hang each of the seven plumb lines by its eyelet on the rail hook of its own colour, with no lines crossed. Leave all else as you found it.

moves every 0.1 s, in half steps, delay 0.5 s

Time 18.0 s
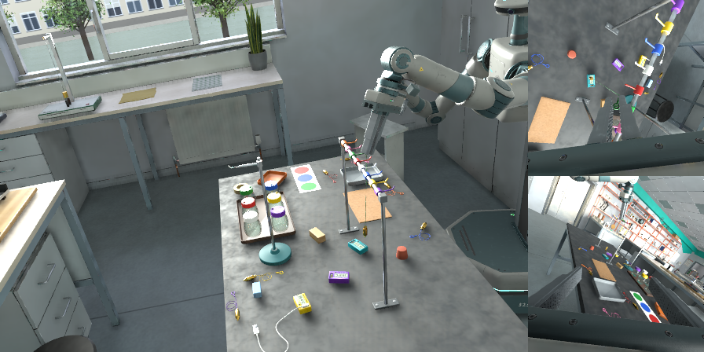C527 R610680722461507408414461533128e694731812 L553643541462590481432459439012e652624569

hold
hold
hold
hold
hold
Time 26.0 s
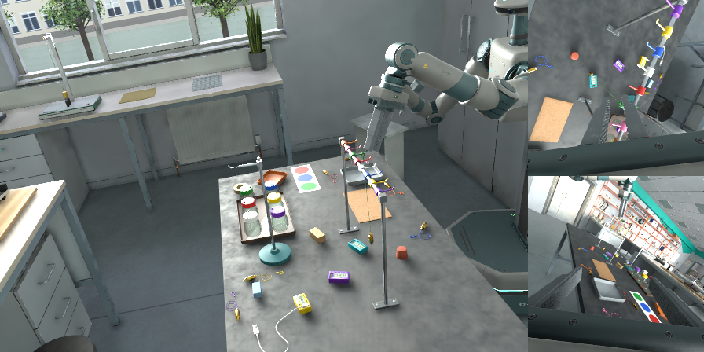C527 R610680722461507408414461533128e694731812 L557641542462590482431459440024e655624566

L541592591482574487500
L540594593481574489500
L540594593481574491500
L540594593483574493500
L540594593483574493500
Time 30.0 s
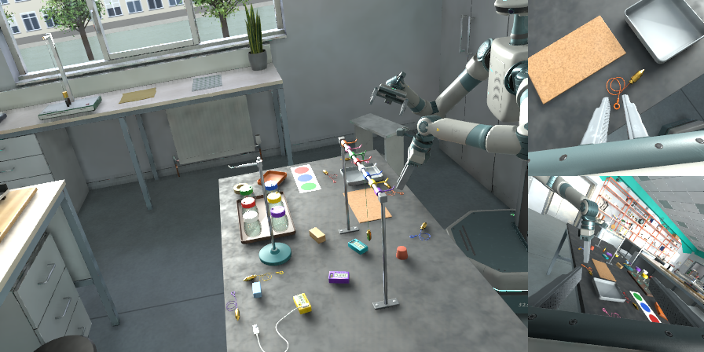C527 R610680722461507408414461533128e694731812 L597722621463592512530500595024e677654548

L502520502
L502512502
hold
L502500502
hold
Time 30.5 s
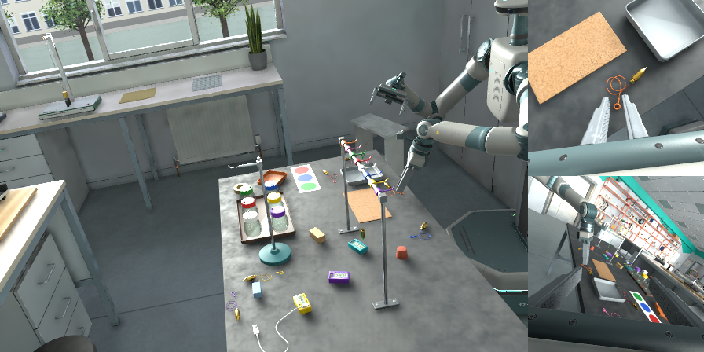C527 R610680722461507408414461533128e694731812 L597726621463592512530500595024e677655548

hold
hold
L502498500500500500494
hold
hold
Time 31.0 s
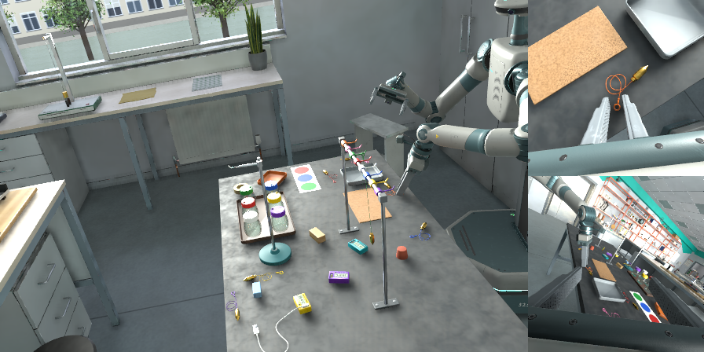C527 R610680722461507408414461533128e694731812 L597729621463592512530500595024e676655548

L502498502500500500494
hold
L502498502500500500495
hold
hold
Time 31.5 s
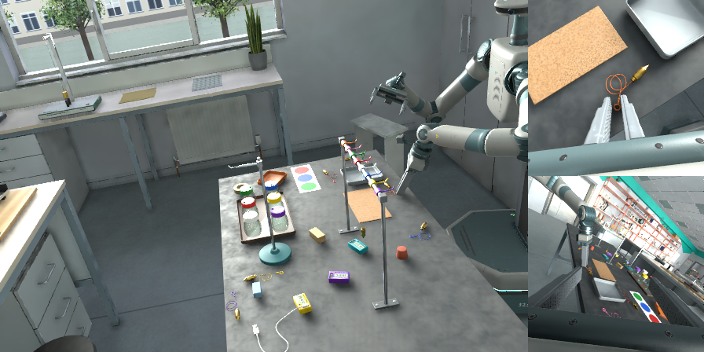C527 R610680722461507408414461533128e694731812 L597729621463592512530500595018e677655548

hold
hold
hold
L502482500
L502462502
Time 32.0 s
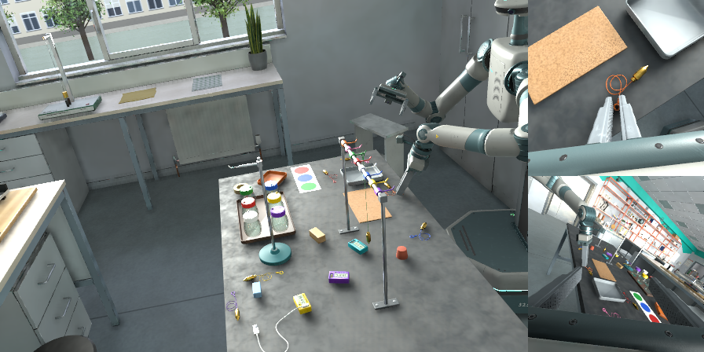C527 R610680722461507408414461533128e694731812 L597729621463592512530499595013e676655548

L498428512
L492398523
L484368540496506501500
L478348551493512503500
L473338559489520504500e433450538
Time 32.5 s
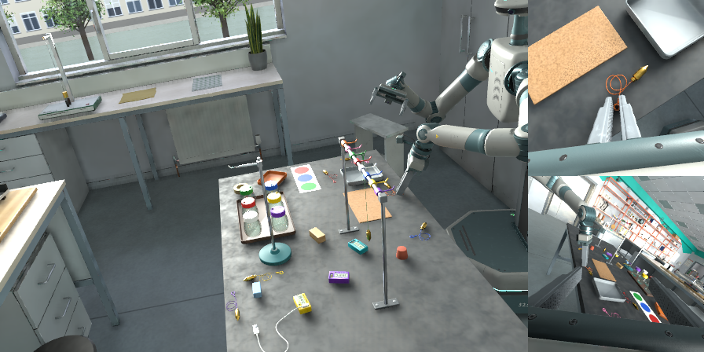C527 R610680722461507408414461533128e694731812 L597729621463592512530499595013e676655548

L472332561487526508500
L475332555484532510500
L481332544484534510500
L488338526484534510500
L494342513484534510500e471436530
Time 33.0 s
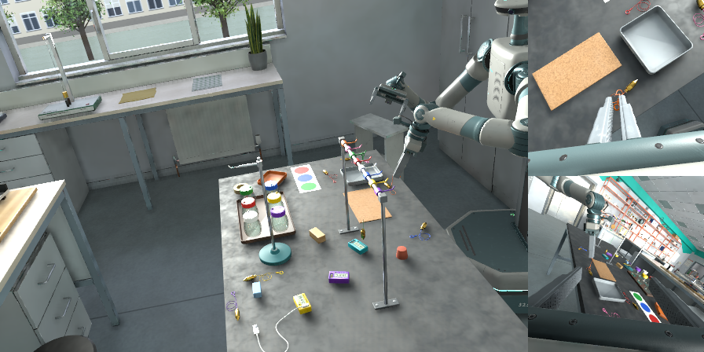C527 R610680722461507408414461533128e694731812 L594709626462592512533501594013e672651550

L499348506482534509500e478436527
L500352502482534509500e482434528
L500366502482534509500
L498382498482534509500
L494396489482534511500
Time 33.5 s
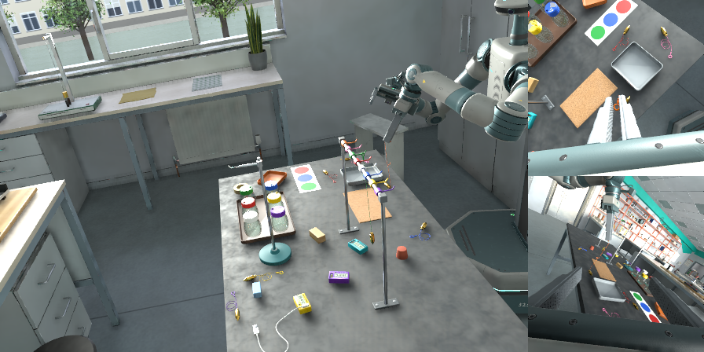C527 R610680722461507408414461533128e694731812 L589676635459591511551512585013e660639559

L488408476480534511500
L478426458480534511500
L470442443480532509500
L461462425480532509500
L453476408480532511500
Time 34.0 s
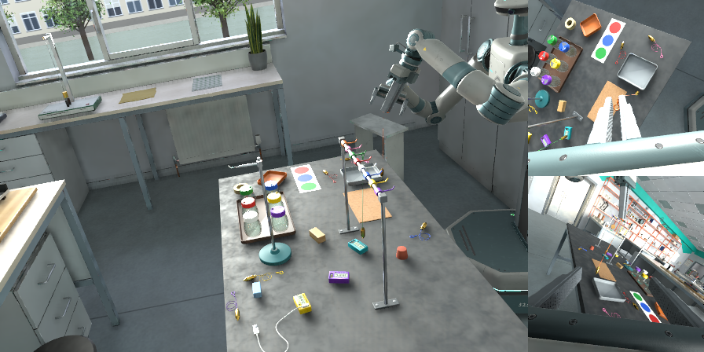C527 R610680722461507408414461533128e694731812 L589647636456589511569525568013e657627564

L446486391480532511500e526510476
L438492377480532511500
L434496366480532511500
L432496364478532511500
L430498362478532511500
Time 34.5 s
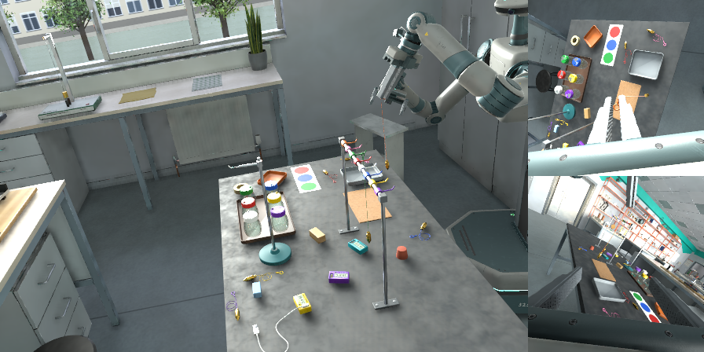C527 R610680722461507408414461533128e694731812 L584633627453588510581537546013e657623565

L432500364478532511500
L436506375478530511500
L445512386478530511500e496504501
L452520404480526511500e496504499
L460524419482520509500e498506500
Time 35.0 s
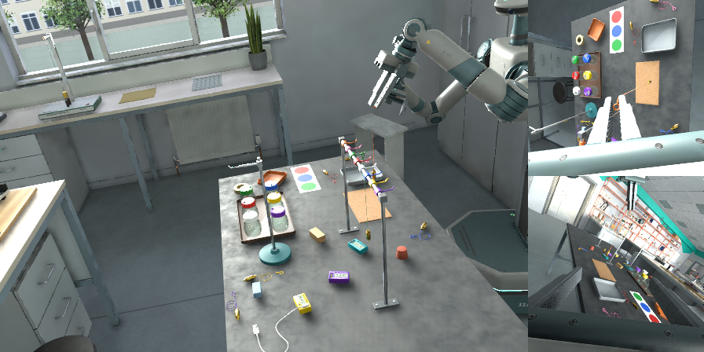C527 R610680722461507408414461533128e694731812 L571632603450586510586547521013e662625560

L469526437489512506500
L477524452
L486518470
L494512485
hold
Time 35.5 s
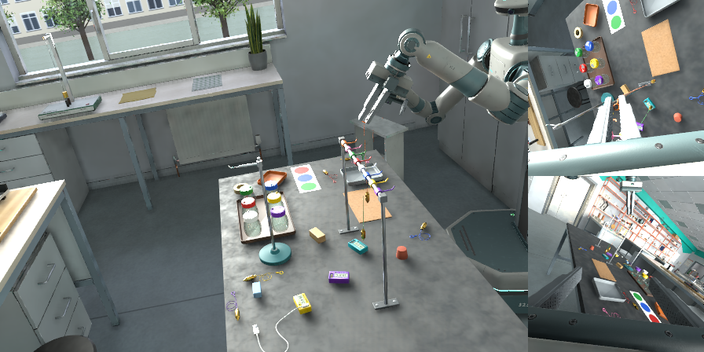C527 R610680722461507408414461533128e694731812 L558634578447584510584554495013e662627560

L502500500
hold
hold
hold
hold
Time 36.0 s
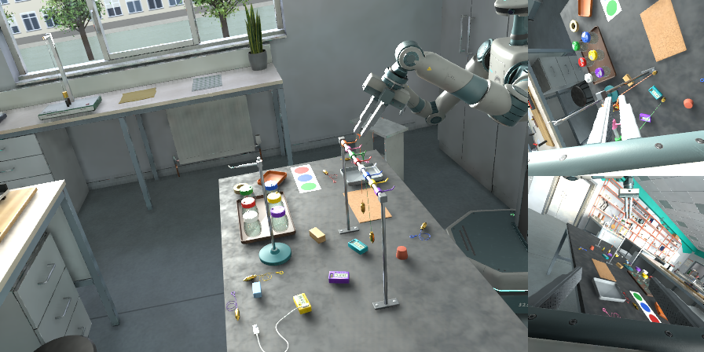C527 R610680722461507408414461533128e694731812 L553639568445583509582555488013e661628560

hold
hold
L500502502
L496508499
L492512499
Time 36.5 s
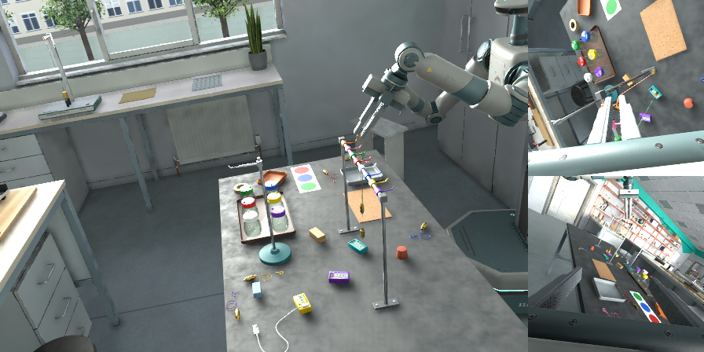C527 R610680722461507408414461533128e694731812 L553639568445583509582555488013e661628560

L490514500
L490514500
L492514501
L494508501
L498502502
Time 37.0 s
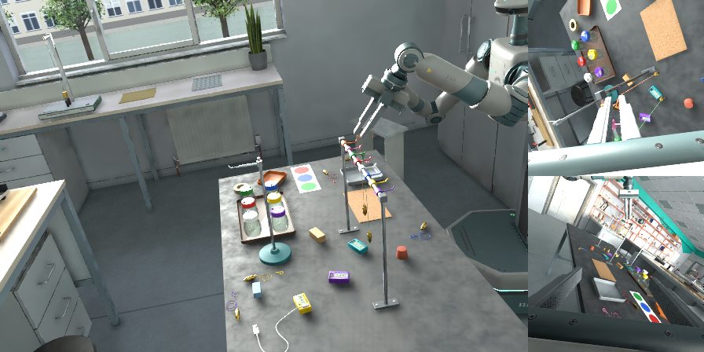C527 R610680722461507408414461533128e694731812 L552640568445583509582555488013e661629560

hold
hold
hold
hold
L504496503
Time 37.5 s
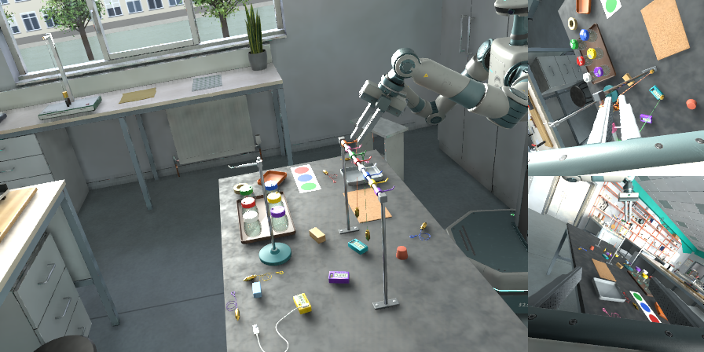C527 R610680722461507408414461533128e694731812 L550643567445583509582555488013e660630560

hold
hold
L504496503
hold
L504496503500500500511
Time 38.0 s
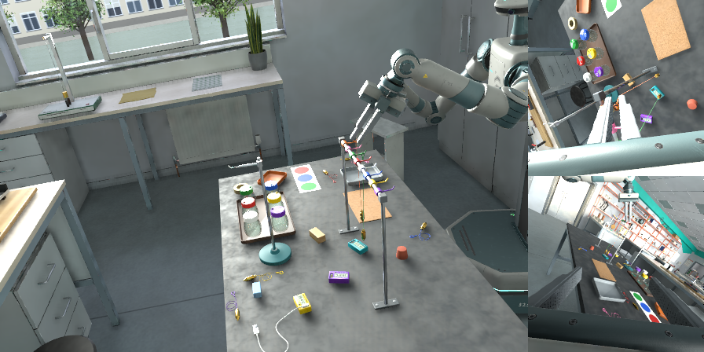C527 R610680722461507408414461533128e694731812 L549643567445583509582555488013e660630560

hold
hold
hold
L504496503
L506492503
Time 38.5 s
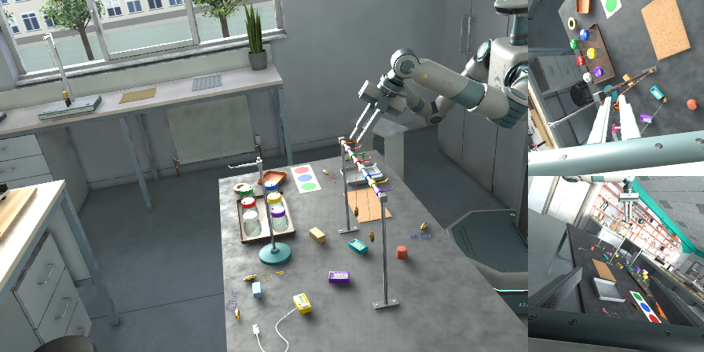C527 R610680722461507408414461533128e694731812 L550643567445583509582555488013e660630560

L514486504
L526480504
L539480512498504500500
L551486522494510501500
L556502543488520500500
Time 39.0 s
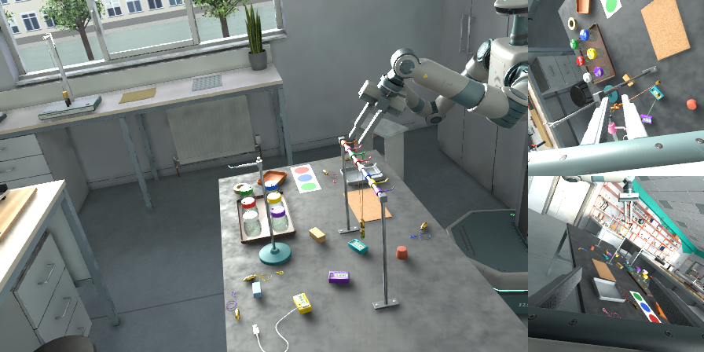C527 R610680722461507408414461533128e694731812 L550643567445583509582555488024e660630560

L554522567482532499500
L547542590478540499500e521518483
L536562611476546498500
L527574624478546499500
L524582631478548499500
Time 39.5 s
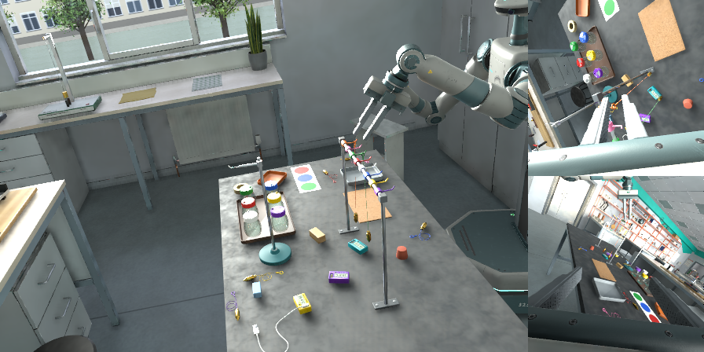C527 R610680722461507408414461533128e694731812 L555640569445583509582555486024e663630558

L524584633478548499500
L524586633478550499500
L524584635478548501500e471514518
L522584635478550501500
L522584635480548501500
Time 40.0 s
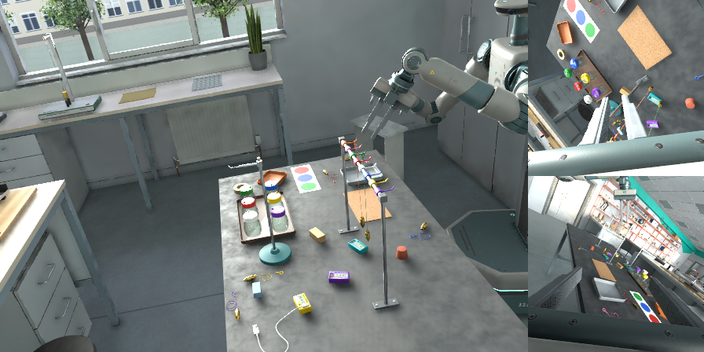C527 R610680722461507408414461533128e694731812 L563649586448585510575551457024e668634554

L522584633480550501500
L522584633480550501500
L524584633480550501500
L522584633479548503500
L524584633481548503500e437518557
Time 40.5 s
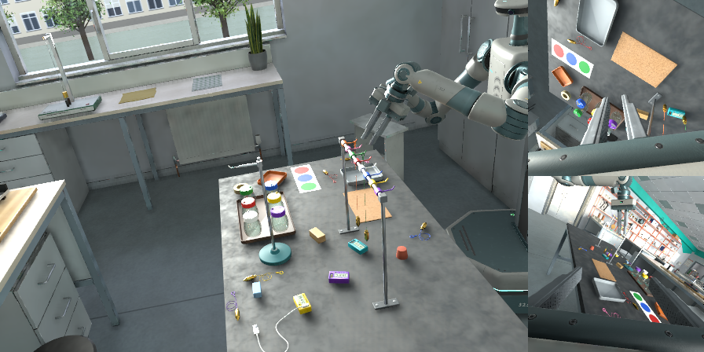C527 R610680722461507408414461533128e694731812 L567667613451586513555542428024e664638556

L522584633481548503500
L522582633481550503500
L522584633481550503500
L522584633481550503500
L522586631483550503500
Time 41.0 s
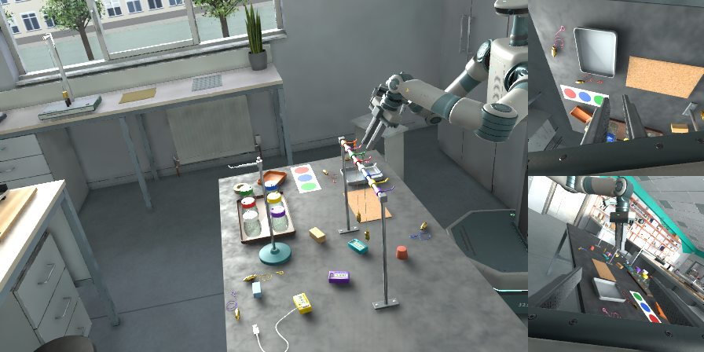C527 R610680722461507408414461533128e694731812 L571684639456588515526529408024e653642564

L522584631483550505500
L523580627483550505500
L520572616485550506500e450526585
L518560596485546504500
L513544573489540504500
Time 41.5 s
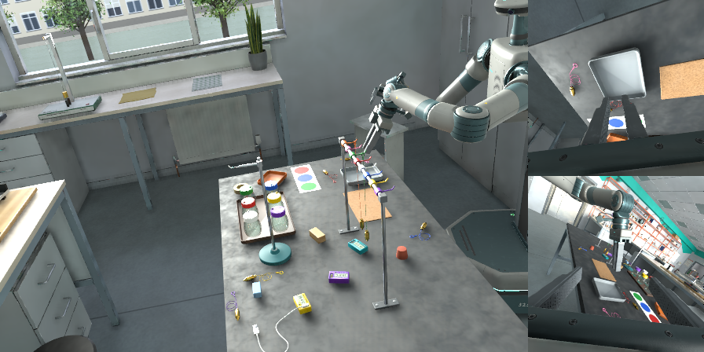C527 R610680722461507408414461533128e694731812 L575702666460590518493516402024e640647578

L511530548491528503500
L506514525495516503500
hold
hold
hold
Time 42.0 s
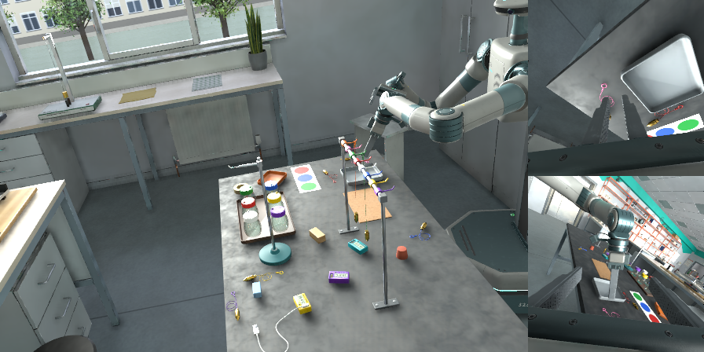C527 R610680722461507408414461533128e694731812 L579718690463591520459504409024e629653595

hold
hold
L500498498
L501500496
hold
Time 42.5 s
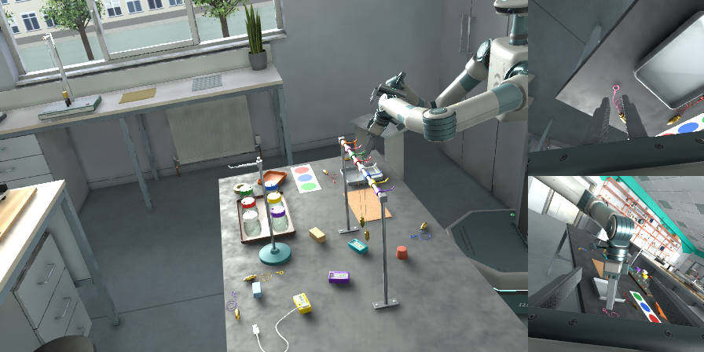C527 R610680722461507408414461533128e694731812 L580722696464591521448500415024e627654600

hold
hold
hold
hold
hold
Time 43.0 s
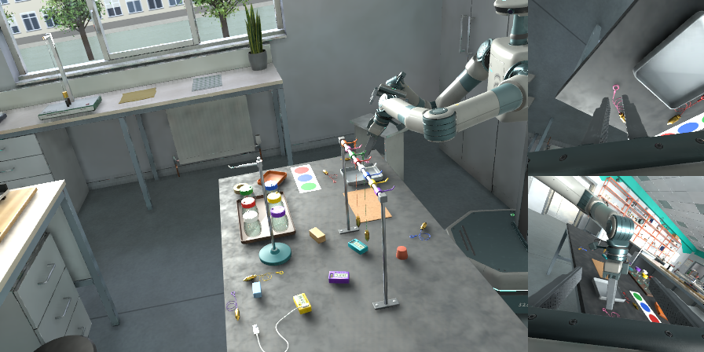C527 R610680722461507408414461533128e694731812 L580722696464591521448500415024e627654600

hold
L500514500
L498528498
L498538498
L498532498
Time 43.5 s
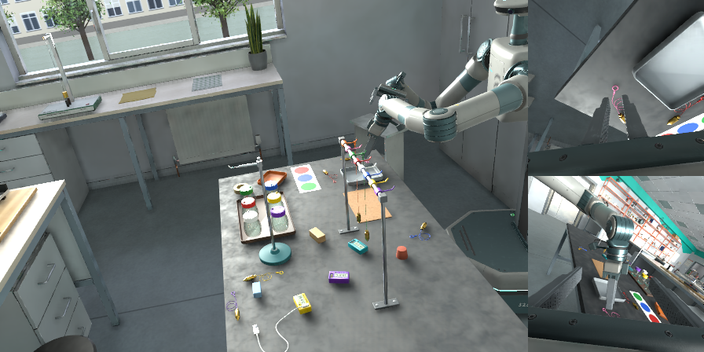C527 R610680722461507408414461533128e694731812 L580722696464591521448500415024e627654600

L500522500
L502514500
hold
hold
hold
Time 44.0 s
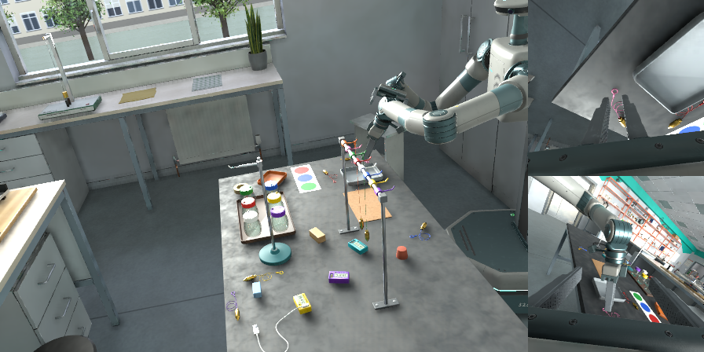C527 R610680722461507408414461533128e694731812 L579726696464591521448500415024e627656600

hold
hold
hold
L502498500500500500494
hold
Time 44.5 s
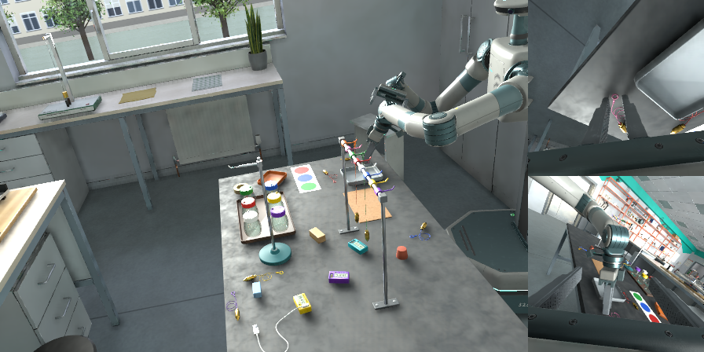C527 R610680722461507408414461533128e694731812 L579729696464591521448500415023e627658600

L500498498500500500494
hold
L500498498500500500495
L502498500
hold
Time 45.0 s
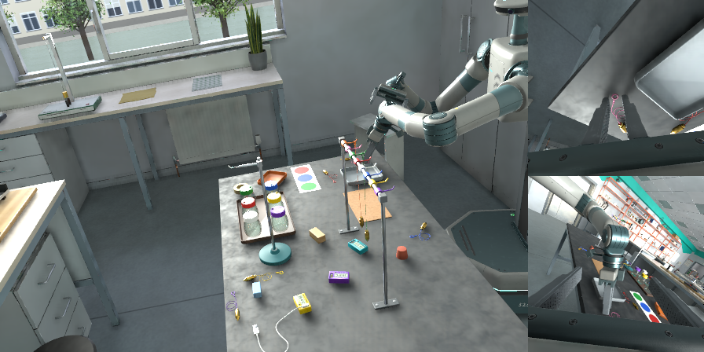C527 R610680722461507408414461533128e694731812 L579729696464591522448500415018e627658600

hold
hold
hold
L502482500
L500462500
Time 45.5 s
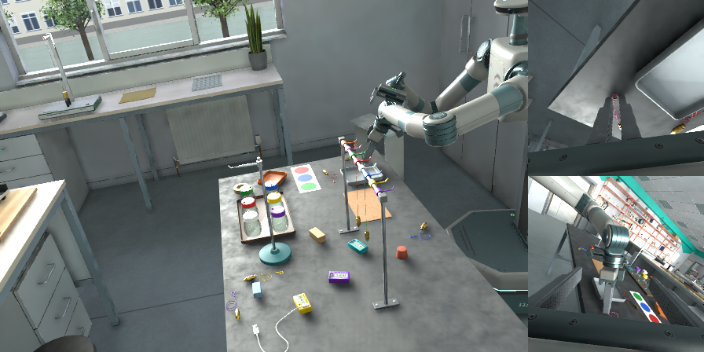C527 R610680722461507408414461533128e694731812 L579729696465591522448500415013e627658600

L487428504
L472398512
L452368521503492496500
L437350529505480495500
L426338535509464491500
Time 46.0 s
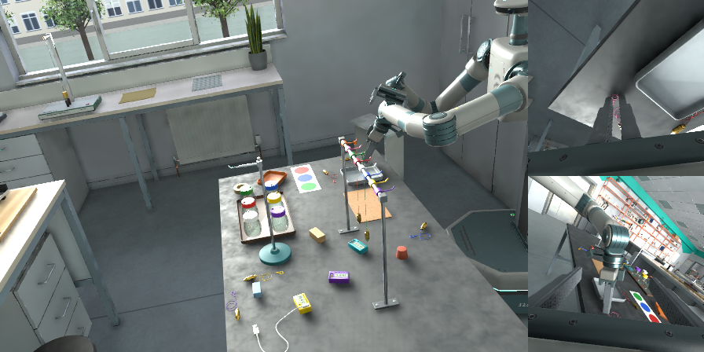C527 R610680722461507408414461533128e694731812 L579729696465591522448500415013e627658600

L424334537512450490500e478412580
L434332532514442488500
L449332527514440488500
L473338516514438490500
L489344508516438490500
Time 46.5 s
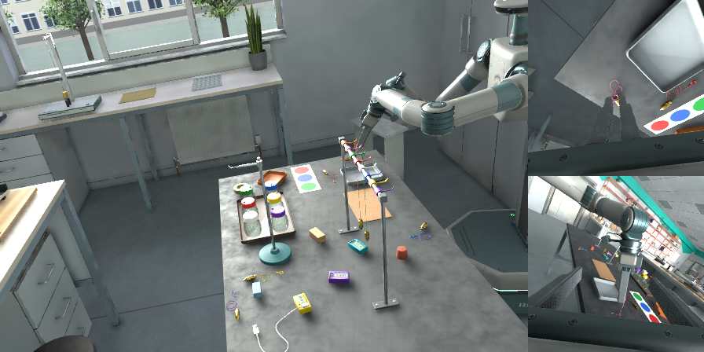C527 R610680722461507408414461533128e694731812 L573709698465591521451502413013e625648604

L501350504516438490500e508414552
L504354503516438490500e512414552
L506366501514438490500
L506382499513438492500
L508398489513438492500
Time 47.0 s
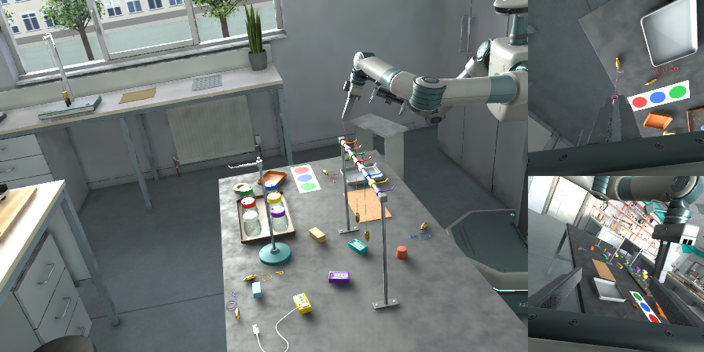C527 R610680723461507408414461533128e694731812 L560676704466593517487513402013e622630619

L510410473513438494500
L513426453515438494500
L518444434515438494500
L522464412515436494500e518480448
L526478397513436494500
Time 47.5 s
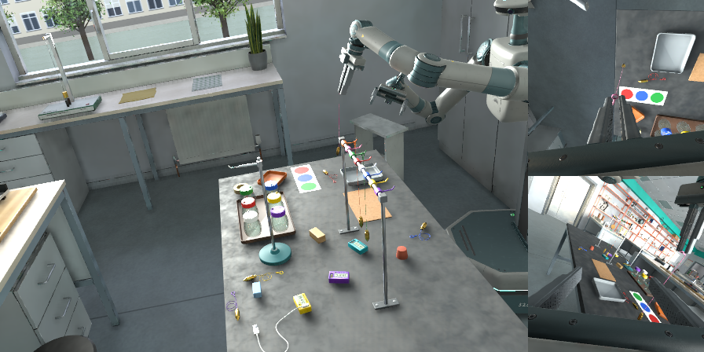C527 R610680723461507408414461533128e694731812 L560648705467594512531522408013e624613629

L529488377513436494500
L533494361513438494500e528502397
L535496350513438496500e544492383
L536498344513438496500e551492382
L537498342512436498500e554500387
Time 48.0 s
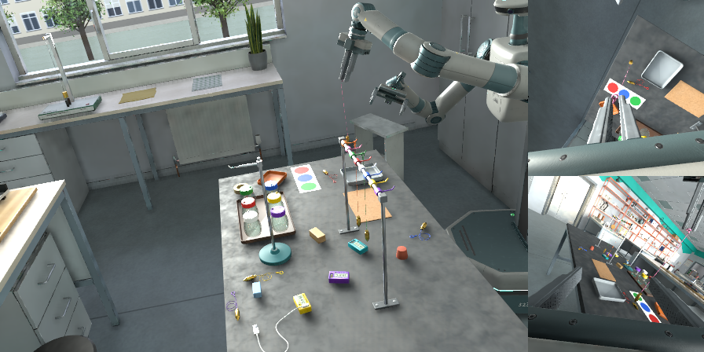C527 R610680723461507408414461533128e694731812 L562634696467594507568529433013e628606627

L536498344512436498500e555506393
L534498343512436498500e562500398
L534498343512436498500e566500403
L530498343512436500500e562508410
L526498342512436500500e557518420
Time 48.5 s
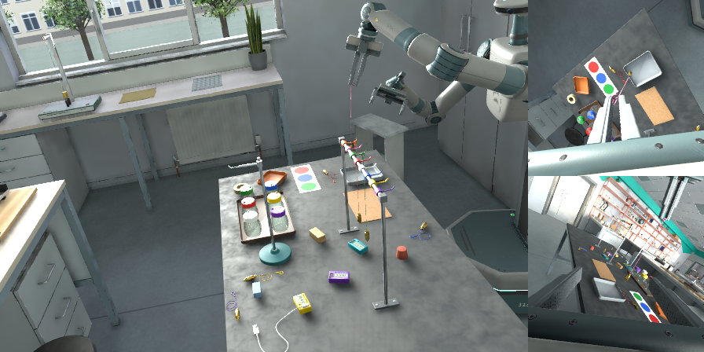C527 R610680722461507408414461533128e694731812 L568632668468595501591531471013e635604605

L514498342512436502500e549522431
L504498343512438502500e543522442
L494498345512436502500e535520455
L483498346510436503500e528516466
L473496348509436505500e516512478
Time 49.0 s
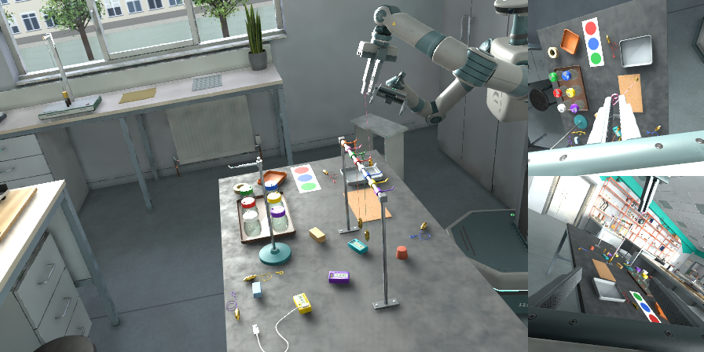C527 R610680722461507408414461533128e694731812 L574632637469595496594531517013e648605583

L463496347509436505500e505508491
L455498347509436507500e493504503
L448500350509436507500e483500516
L446504362507438509500e476498525
L450508375507438509500e469498530
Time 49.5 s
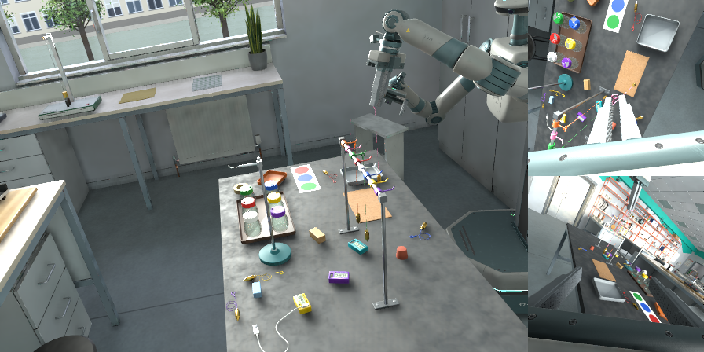C527 R610680722461507408414461533128e694731812 L574633605471595492576528558013e657609571

L460518395505446509500e469502528
L465524412503458509500
L474526431501474506500
L480524448
L486518470
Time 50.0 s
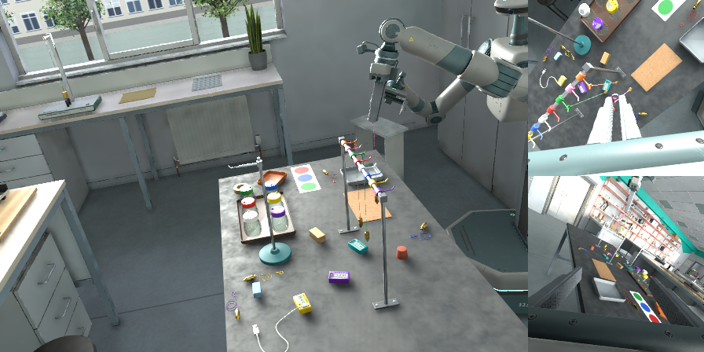C527 R610680722461507408414461533128e694731812 L564633574473595487542523587013e656610571

L494512485
hold
hold
hold
hold
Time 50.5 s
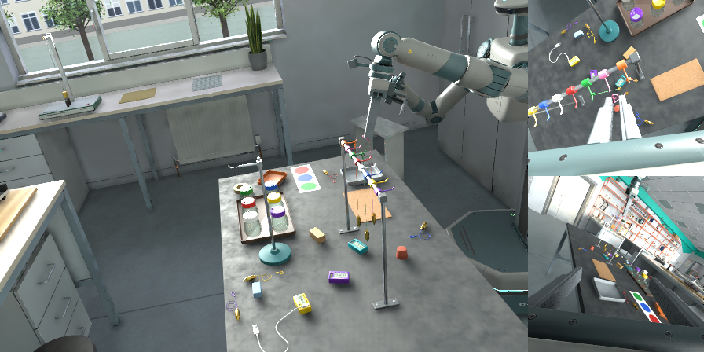C527 R610680722461507408414461533128e694731812 L557638556473595483516521596013e652611575

hold
hold
L503496505
L505496505
hold
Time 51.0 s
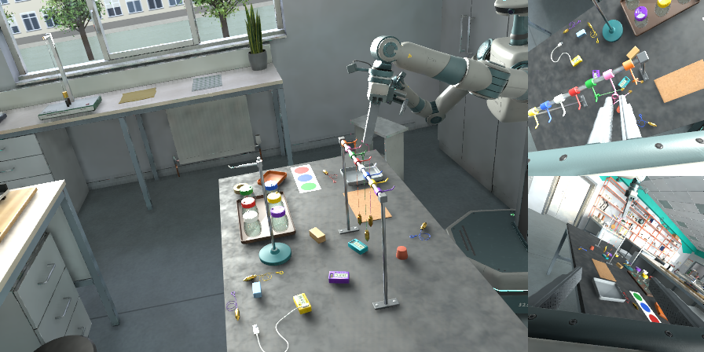C527 R610680722461507408414461533128e694731812 L556640553473595483515522596013e651612575

hold
L504496503
hold
hold
hold
